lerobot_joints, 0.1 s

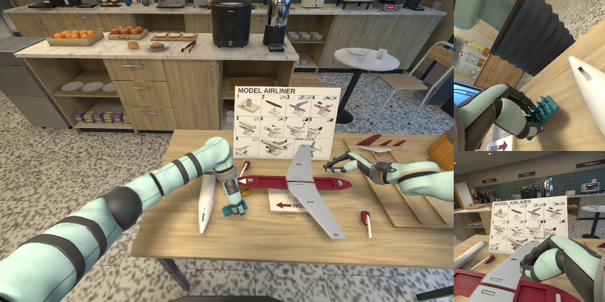R joints 59 90 -88 104 34 9 109, 487 -315 170, 13 76 -64, 98 -17 0, 0, tips 12 35 103, 18 42 106, 4 41 105. L joints 59 11 -53 59 124 -110 -77, 421 -29 50, 7 -16 -99, 92 38 1, 25, tips 12 -19 105, 18 -56 106, 4 -57 105. Torso joints 318. Base. Head 0 42. Camera 106 -2 630, 70 0 -71, 0 -100 0
{"right_j1.pos": 59.1, "right_j2.pos": 89.7, "right_j3.pos": -88.1, "right_j4.pos": 104.4, "right_j5.pos": 34.3, "right_j6.pos": 9.1, "right_j7.pos": 108.5, "right_grip.pos": 0, "right_thumb_x.pos": 12.4, "right_thumb_y.pos": 34.9, "right_thumb_z.pos": 103.2, "right_index_x.pos": 18.2, "right_index_y.pos": 42.2, "right_index_z.pos": 105.5, "right_middle_x.pos": 3.9, "right_middle_y.pos": 40.8, "right_middle_z.pos": 104.7, "left_j1.pos": 58.8, "left_j2.pos": 11.4, "left_j3.pos": -53.1, "left_j4.pos": 58.8, "left_j5.pos": 123.8, "left_j6.pos": -110.1, "left_j7.pos": -76.6, "left_grip.pos": 31, "left_thumb_x.pos": 12.5, "left_thumb_y.pos": -19.0, "left_thumb_z.pos": 104.7, "left_index_x.pos": 18.0, "left_index_y.pos": -56.1, "left_index_z.pos": 105.8, "left_middle_x.pos": 3.9, "left_middle_y.pos": -57.4, "left_middle_z.pos": 105.2, "t1.pos": 317.8, "forward.pos": 0.0, "left.pos": 0.0, "turn_left.pos": 0.0, "pan.pos": 0.0, "tilt.pos": 42.0}

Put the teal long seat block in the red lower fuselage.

{"right_j1.pos": 59.1, "right_j2.pos": 89.7, "right_j3.pos": -88.1, "right_j4.pos": 104.4, "right_j5.pos": 34.3, "right_j6.pos": 9.1, "right_j7.pos": 108.5, "right_grip.pos": 0, "right_thumb_x.pos": 13.2, "right_thumb_y.pos": 37.8, "right_thumb_z.pos": 102.3, "right_index_x.pos": 17.8, "right_index_y.pos": 39.7, "right_index_z.pos": 105.2, "right_middle_x.pos": 3.9, "right_middle_y.pos": 40.4, "right_middle_z.pos": 104.5, "left_j1.pos": 60.1, "left_j2.pos": 13.0, "left_j3.pos": -53.1, "left_j4.pos": 61.9, "left_j5.pos": 126.5, "left_j6.pos": -111.6, "left_j7.pos": -73.2, "left_grip.pos": 13, "left_thumb_x.pos": 13.8, "left_thumb_y.pos": -30.1, "left_thumb_z.pos": 102.7, "left_index_x.pos": 17.5, "left_index_y.pos": -47.7, "left_index_z.pos": 103.7, "left_middle_x.pos": 3.8, "left_middle_y.pos": -54.5, "left_middle_z.pos": 104.2, "t1.pos": 317.9, "forward.pos": 0.0, "left.pos": 0.0, "turn_left.pos": 0.0, "pan.pos": 0.0, "tilt.pos": 42.0}
